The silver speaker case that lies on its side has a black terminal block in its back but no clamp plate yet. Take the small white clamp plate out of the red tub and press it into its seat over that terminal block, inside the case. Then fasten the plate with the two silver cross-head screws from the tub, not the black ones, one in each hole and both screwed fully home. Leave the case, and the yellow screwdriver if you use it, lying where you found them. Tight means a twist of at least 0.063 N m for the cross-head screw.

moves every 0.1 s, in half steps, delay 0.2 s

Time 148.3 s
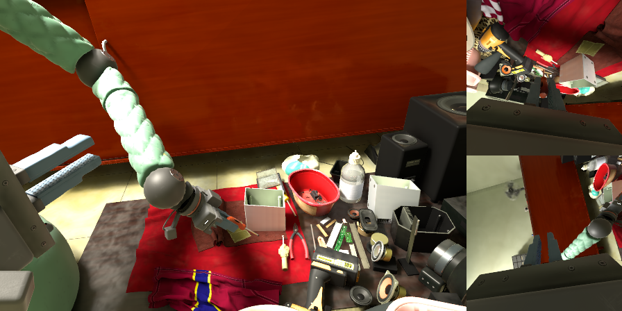C532 R456540321546500589500600500014e314584290 L486639386560577521467500594016e390554474

L510488528487484499500
L511488531477472497500
L510488533467460495500
L510488533459448493500
L510488533451434492500
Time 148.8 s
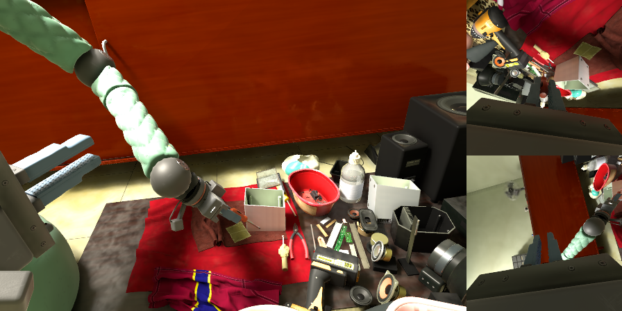C532 R456540321546500589500600500014e314584290 L489637392558579520452513587016e388554478

L510488533445422491500
L510488533442414493500
L511488531444412493500
L510488533446410494500
L508490532446408494500
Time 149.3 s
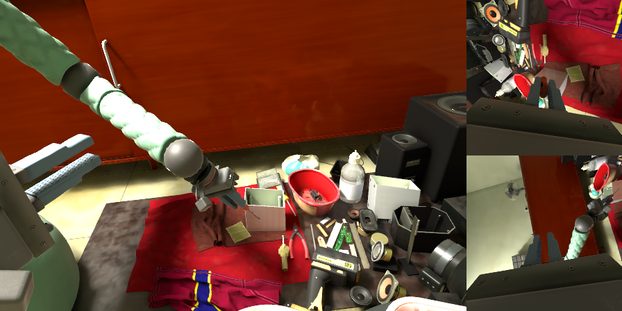C532 R456540321546500589500600500014e314584289 L491635401550585517414546524016e374562476

L510490533448406495500
L511490531451406496500
L510490533453404497500
L508490532455404498500
L508492532457402499500
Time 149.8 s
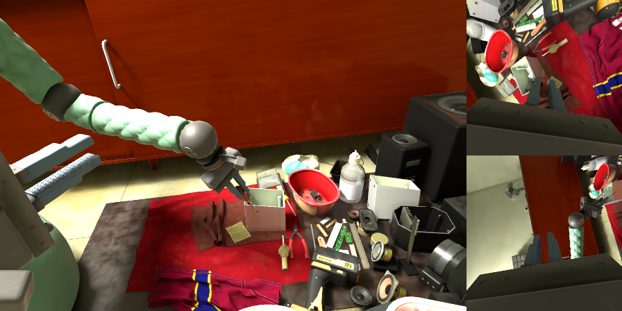C532 R456540321546500589500600500014e315584289 L494633409540591513437538433016e362573462

L511490531461400500500
L511490531462400501500
L511490531465400500500
L510492533469400502500
L511492531470400504500e524496414
